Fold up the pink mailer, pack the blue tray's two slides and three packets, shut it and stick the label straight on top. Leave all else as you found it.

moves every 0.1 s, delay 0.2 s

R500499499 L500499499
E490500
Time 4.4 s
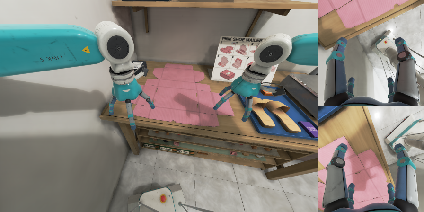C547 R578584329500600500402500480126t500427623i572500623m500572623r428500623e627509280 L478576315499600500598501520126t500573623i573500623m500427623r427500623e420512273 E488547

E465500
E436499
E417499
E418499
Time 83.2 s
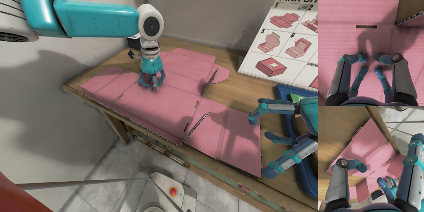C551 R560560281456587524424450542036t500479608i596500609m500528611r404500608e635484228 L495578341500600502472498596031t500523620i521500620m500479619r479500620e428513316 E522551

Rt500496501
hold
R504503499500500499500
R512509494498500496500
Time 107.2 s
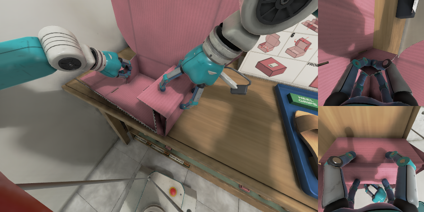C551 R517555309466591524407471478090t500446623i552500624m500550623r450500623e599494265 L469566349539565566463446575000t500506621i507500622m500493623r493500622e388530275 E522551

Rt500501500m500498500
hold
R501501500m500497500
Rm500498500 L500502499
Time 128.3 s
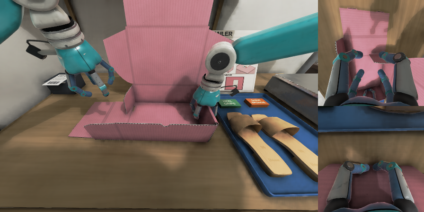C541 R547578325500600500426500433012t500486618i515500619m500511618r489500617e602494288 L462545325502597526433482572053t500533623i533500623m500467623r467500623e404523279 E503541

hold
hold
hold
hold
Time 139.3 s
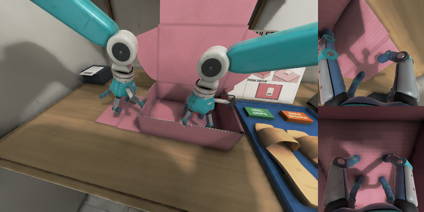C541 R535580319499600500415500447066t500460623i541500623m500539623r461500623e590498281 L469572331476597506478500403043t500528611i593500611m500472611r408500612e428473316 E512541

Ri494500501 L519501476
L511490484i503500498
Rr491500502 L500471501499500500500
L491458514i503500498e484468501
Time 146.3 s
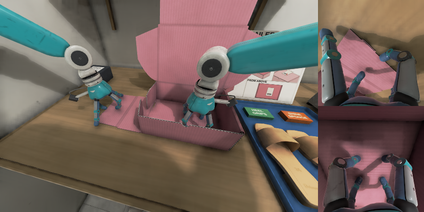C541 R535580319499600500415500447066t500461623i540500623m500540623r460500623e590498281 L450582338522597495405523523048t500532612i595500610m500472611r408500612e397482307 E512541

Rm500502501 L505501500t500491498r498500498
L504498500t500491498
L503495500498500498500t500491498
Rr487500501 L504493500498500496500t500490497r498500498
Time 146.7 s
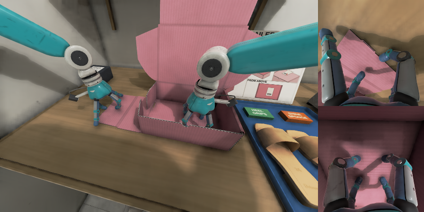C541 R535580319499600500415500447066t500461623i540500623m500540623r460500623e590498281 L450582338522597495405523523046t500531612i595500610m500472611r408500612e397482307 E512541

L506493500499500495500t500490496
L507492499499501494500
L507490499498501494500t500490495r496500497
L507489499498500493500
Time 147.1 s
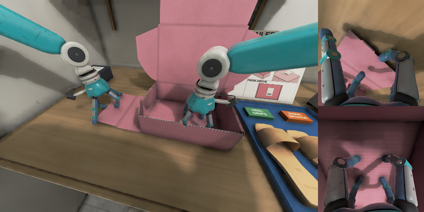C541 R535580319500600500415500447066t500461623i540500623m500540623r460500623e590498281 L450580338526596494406527522046t500531613i595500610m500472611r410500614e395482305 E512541

L508489499498500492500
L508487499497501490500t500490496r497500497
L509485499497501490500r497500497
L510485499498500491500r497500497
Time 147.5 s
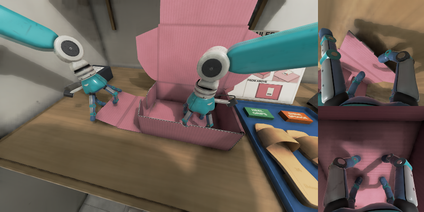C541 R535580319500600500415500447066t500461623i540500623m500540623r460500623e590498281 L450575338535593492409536521044t500529611i595500610m500472611r407500611e391481303 E512541

L510485498498500492500
L510486498498501493500
L510486498498501494500t500497501
Rr488500502 L511486498t500500502
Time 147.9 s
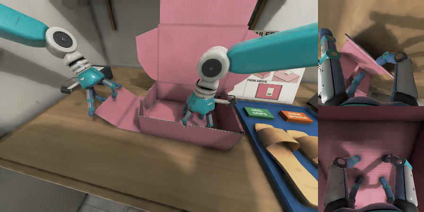C541 R535580319499600500415500447066t500461623i540500623m500540623r460500623e590498281 L453568337545588489414547520038t500523608i595500610m500472611r407500611e387481301 E512541

L509488499t500504503
Rm500501501 L504493501t500507502
Rt500499500
Rm500501500
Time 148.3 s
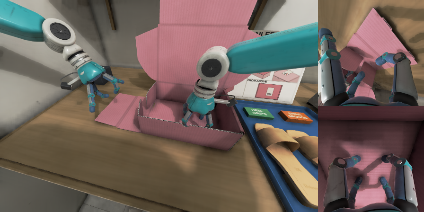C541 R535580319499600500415500447066t500461623i540500623m500540623r460500623e590498281 L457563336549586488416550520038t500523610i595500609m500472611r407500611e386480300 E512541

Lt500502500
L496503502500500501500
L486509504501500504500
L479518506502500507500
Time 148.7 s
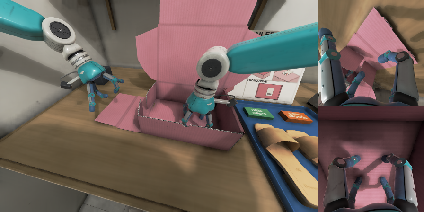C541 R535580319499600500415500447067t500460623i540500623m500540623r460500623e590498281 L457563336549586488416550520043t500528611i595500609m500472611r406500611e386479300 E512541

L481528506502500511500
L486535505503500515500e517506511
L492535504504500515500e522505514
Ri492500501m500500501 L496527503503500512500
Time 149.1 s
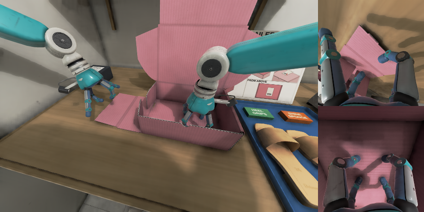C541 R535580319500600501415500447067t500460623i540500623m500540623r460500623e590498281 L449572338537592490410538522044t500528611i595500609m500472611r406500611e386481300 E512541

L498514502
Rr489500502
hold
L500500501
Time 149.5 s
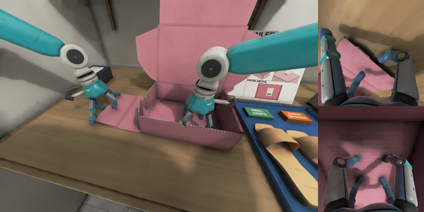C541 R535580319500600500415500447067t500460623i540500623m500540623r460500623e590498281 L446582338524597494406525523044t500528611i595500609m500472611r406500611e393483305 E512541

L502500501
L507500500500500498500
L511500498499500497500
L513501497
L512499498
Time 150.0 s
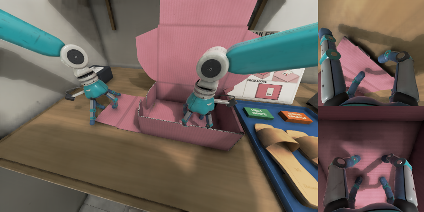C541 R535580319500600500415500447067t500460623i540500623m500540623r460500623e590498281 L448582338525597494406526523044t500528611i595500609m500472611r406500611e393484305 E512541

L511494499500500498500
L513488498499500495500t500495499
L518480497498500492500t500492499
L525476495497501490500t500489498
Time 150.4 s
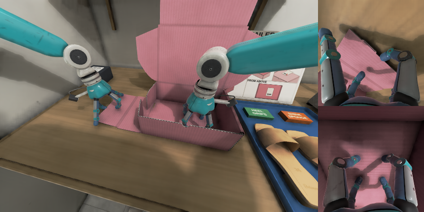C541 R535580319500600500415500447067t500460623i540500623m500540623r460500623e590498281 L451581337527596493407528522050t500535612i595500609m500472611r406500611e394484305 E512541

Rm500499501 L532475493497501491500t500485497
L538476491498501493500t500479495
L544477489t500474494e513488509
L544480488499501497500t500473494e519489512
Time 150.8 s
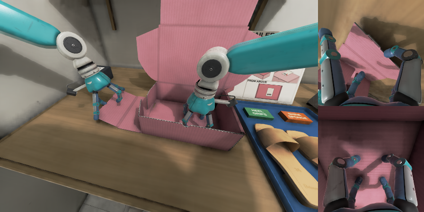C541 R536580319500600500415500447067t500460623i540500623m500540623r460500623e591498281 L456572337535593492409536521060t500545614i595500609m500472611r406500611e392480304 E512541

Rm500502501r489500501 L543483488499501499500t500478497
Rt500501500i492500500 L529478495500500502500t500490499
Rm500503500 L526474495500500502500t500494499r498500498
L529475494500500501500t500493499
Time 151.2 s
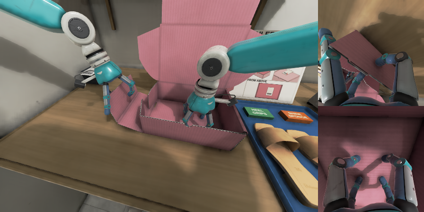C541 R535580319500600500415500447064t500460623i540500623m500538623r460500623e590498281 L470561332535593491409537522037t500522609i595500609m500472611r406500611e397474308 E512541

Rm500504501 L531476494500500501500t500491496
R498514498 L530480494500500501500t500493496
Rm500504501 L531487494500500503500t500499498r496500497e526490508
Ri494500501m500505501r490500502 L525485496501500504500t500506501e526487507
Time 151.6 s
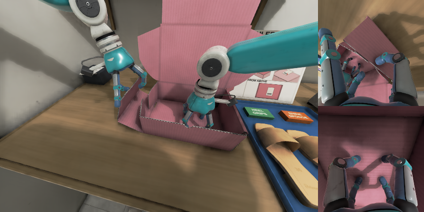C541 R535580319500600500415500447064t500461623i539500623m500538623r460500623e590498281 L482552330532594492408533522035t500520611i595500609m500472611r407500612e405468311 E512541

R499515498 L507472500501500504500t500509502e510479501
Ri495500501m500506501 L490463503501499504500t500508502
Rt500499500 L477468506501499505500t500505501
L470478509501500506500
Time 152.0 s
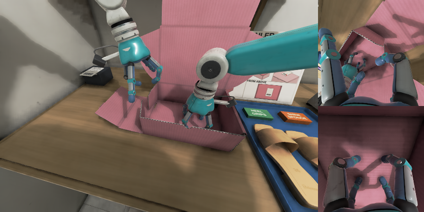C541 R535581319500600500415500447064t500461623i539500623m500538623r460500623e589499281 L491544328527596493407528523038t500523610i595500609m500472611r405500609e413462313 E512541

Rm500507501 L462489511501501506500
Ri496500501r491500502 L464496511501500505500
L479499507
Rm500508501
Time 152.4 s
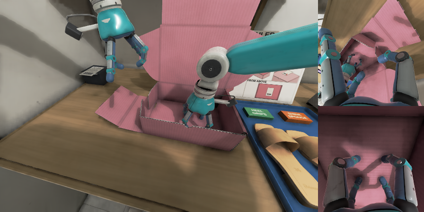C541 R535580319500600500415500447064t500460623i539500623m500538623r460500623e590498281 L479533330519598495405520523043t500528611i595500609m500472611r404500609e405455310 E512541

hold
Rt500501500m500508502r491500503
Ri496500502 Lt500501501i501500499m500499501
Lt500509507i496500503m500491507r505500504
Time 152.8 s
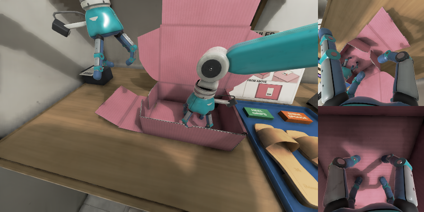C541 R535580319500600501415500447066t500460623i539500623m500539623r460500623e590498281 L473533332517598496404518523043t500528611i595500609m500472611r404500609e402454308 E512541

Ri496500501 Lt500520512i488500509m500476513r513500510
Rr490500502 Lt500536511i482500511m500464511r520500512
Lt500534505i483500509m500468505r519500511
Ri497500501 Lt500524500i490500505m500477500
Lt500511498i496500500m500488498
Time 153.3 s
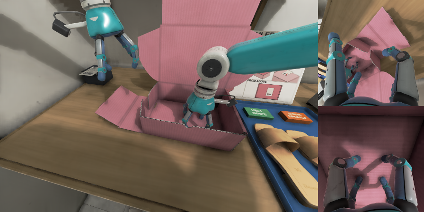C541 R535580319499600501415500447066t500461623i539500623m500540623r461500624e590498281 L473533332517598496404518522085t500548623i583500619m500450624r414500617e402454308 E512541

Rr490500501 Li501500498m500495499
Li502500498
Le504494500
Le508483499
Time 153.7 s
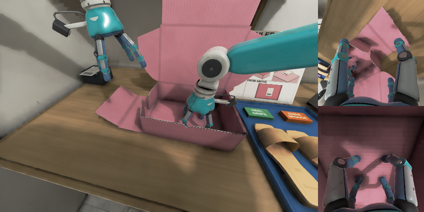C541 R535580319499600501415500447066t500461623i539500623m500540623r461500624e590498281 L473533332517598496404518523126t500572623i570500625m500428623r426500623e402454308 E512541

L500500501e514476499
Rm500506501 Le516474498
Le517476498
Le518477497
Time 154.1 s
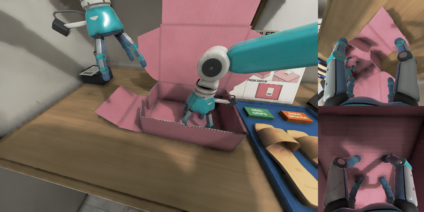C541 R535580319499600500415499447066t500461623i539500623m500540623r460500623e590498281 L473533332517598496404518523126t500573623i573500623m500427623r427500623e405448308 E512541

Ri498500501 Le520477497
Le521478496
Le521481496
Rr489500501 Le517487497
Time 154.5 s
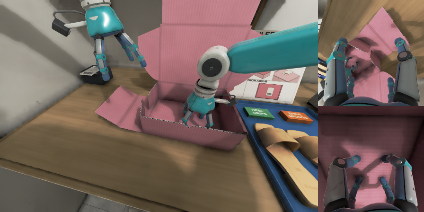C541 R535580319499600500415500447066t500461623i539500623m500540623r460500623e590498281 L473533332517598496404518523126t500573623i573500623m500427623r427500623e413437307 E512541

hold
Rm500506500
hold
hold
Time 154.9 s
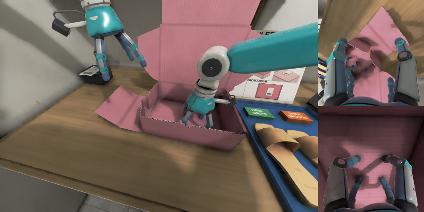C541 R535580319499600500415499447066t500461623i539500623m500540623r460500623e590498281 L473533332517598496404518523126t500573623i573500623m500427623r427500623e420431305 E512541

Rt500499500 L496502502500502500500t500499500i499500500m500501500r501500500
Rm500505501 L480509508501511500500t500494500i495500500m500505500r505500500e476516502
L461516516503520499500r505500500e456530502
Ri499500502 L451519520504524499500i496500500m500504500r505500500
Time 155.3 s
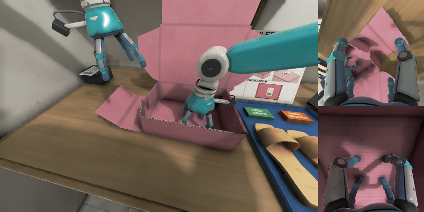C541 R535580319500600500415500447067t500461623i539500623m500541623r460500623e590498281 L473533332517598496404518524126t500572623i572500623m500428623r427500623e419432306 E512541

L451519519505525499500t500498501i496500501m500504501r505500501
Rm500504502 L452520519505526499500t500489502i482500503m500518503r518500503
L452520519504525499500t500498501i495500501m500506501r506500501
Rm500503502 L455522518504525499500t500490502i485500502m500516502r516500502e480522495
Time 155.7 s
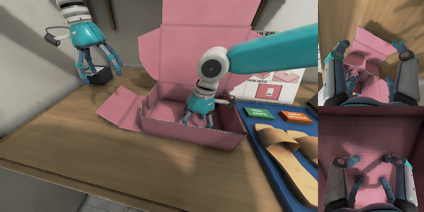C541 R535580319500600500415500447067t500460623i539500623m500541623r460500623e590498281 L454541339517598496418516554120t500567623i567500624m500433624r434500624e401444305 E512541

Ri499500502r489500502 L461526515504524499500t500506499i509500498m500491498r491500498e486522497
L473531511503516500500t500505498i509500497e494524502
Rt500501500 L485536507502506501500i511500497e502523506
Rm500503501 L495542504501501502500e511523510
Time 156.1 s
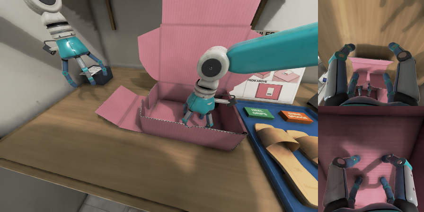C541 R535580319499600500415499447067t500460623i539500623m500541623r460500623e590498281 L435550346517598495443514581100t500559625i555500626m500446626r446500626e392454303 E512541

Ri500500502m500502501 L500541501501500503500m500498499e512525510
L501527501e508517506
Le504506503
hold
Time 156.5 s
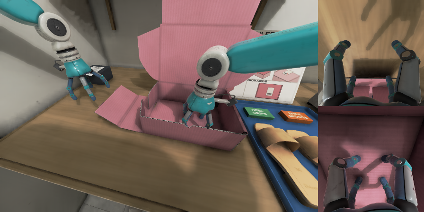C541 R535580319499600500416499447067t500461623i539500623m500541623r460500623e590498281 L431567347514599496448511585118t500566623i566500623m500435624r435500624e394464306 E512541

Rr490500502
Rm500501501 L500502500
L504512499500500499500
L508521498499500498500
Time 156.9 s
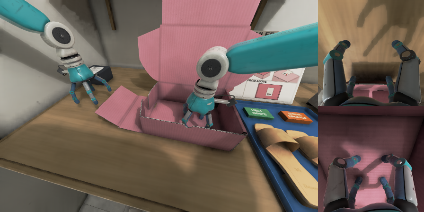C541 R535580319499600500416500447066t500461623i539500623m500541623r460500623e590498281 L431570347513599497447510585118t500566623i566500623m500434623r434500624e395466307 E512541

L514518497499500497500
Ri501500502 L520507497499500496500
L519496497498500491500
Rm500500501 L516489497496500486500
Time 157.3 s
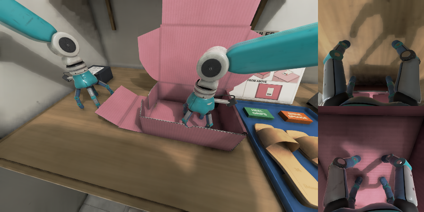C541 R535580319500600500416500446066t500461623i539500623m500541623r460500623e590498281 L434577346516599496448512584118t500566623i566500623m500434623r434500624e397471308 E512541

L516483497496500484500e486502492
Ri501500501 L520479497497500485500e489500494
L525480496497500487500
L529484494497500489500
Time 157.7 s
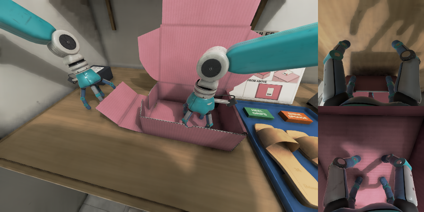C541 R535580319500600500416500447066t500461623i539500623m500541623r460500623e590498281 L443573344533594492451524584118t500566623i566500623m500434623r434500624e394474306 E512541

R499515497m500499500 L532488493497500490500
L535494492498500492500m500499500
L535500492498500492500e511509506
Ri501500502 L534503493498500492500
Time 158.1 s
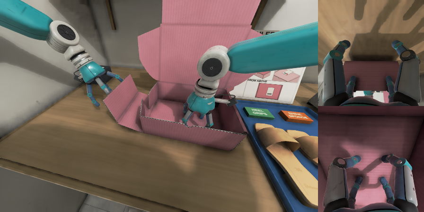C541 R535580319499600500416500446066t500461623i539500623m500541623r460500623e590498281 L455565341548587489456535583118t500566623i566500623m500435623r434500624e392474305 E512541

L521503496498500495500
Rm500498501 L508501499m500498499r499500499
Lm500499499
Ri502500502 Lr498500499
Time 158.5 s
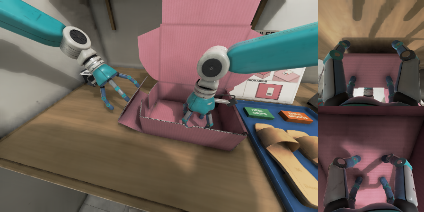C541 R535580319499600501416500447066t500461623i540500623m500541623r460500623e590498281 L468565338557581486460542582118t500566623i566500623m500434624r435500624e395478306 E512541

L498501502501500502500
L483506504503500511500
Rr489500501 L468513506505500522500r498500500
Rm500497500 L469518506506500528500m500500501r500500501e528471514
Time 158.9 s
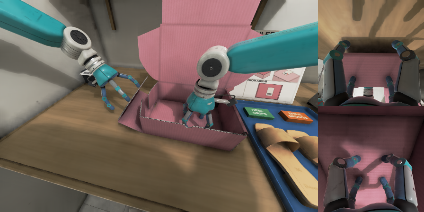C541 R535580319499600501416500446066t500461623i540500623m500541623r460500623e590498281 L468565338556582487459541582119t500566623i566500623m500434623r435500623e395478306 E512541

L479521505506500529500e543475518
L489520504506500526500r501500500e546485516
L497518503505500521500e540496511
L502512502503499512500e527503507
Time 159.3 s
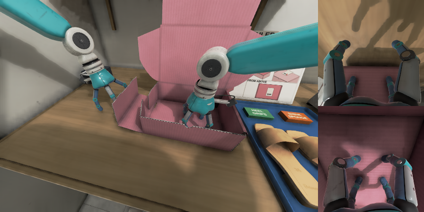C541 R535580319499600500416500446066t500461623i540500623m500541623r460500623e590498281 L456573340524597494449518584118t500566623i566500623m500434623r434500623e406468311 E512541

L506505500e510503502
Rm500496501 L506498499500500498500e495504499
L506493499499500495500m500499499e487503497
L506490500498500493500m500498499
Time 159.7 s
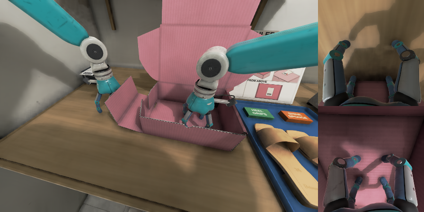C541 R535580319500600500416500447066t500461623i540500623m500541623r460500623e589498281 L455578341506600498446504584118t500566623i566500623m500435624r434500623e416468314 E512541

L506490500498500491500r499500500
L506490500498500491500m500497498
Ri503500502m500495500 L507489500498500491500m500496498
L509489499497500490500m500494498
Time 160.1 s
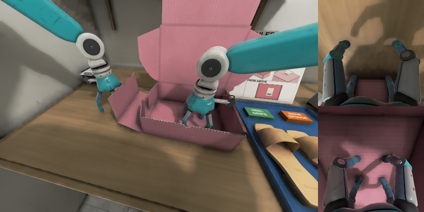C541 R535580319499600500416500446066t500461623i540500623m500541623r460500623e590498281 L458575340515599496447511584117t500566623i566500623m500436624r435500623e410469313 E512541

L512489498497500490500m500491498r495500499
L514489498498500490500m500490498r492500498
Rr489500502 L516489498498500489500m500488497r491500498
L515492497497500489500m500489497r491500498
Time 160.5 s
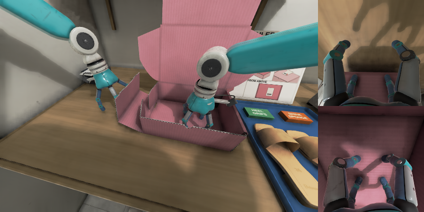C541 R535580319500600500416500446066t500461623i540500623m500540623r460500623e590498281 L460571339528596493449521584112t500566623i566500623m500440624r440500625e404471310 E512541

L513494498497500490500m500491497r494500498
Rm500495500 L509497499499500493500
Lm500502501
Lm500505502
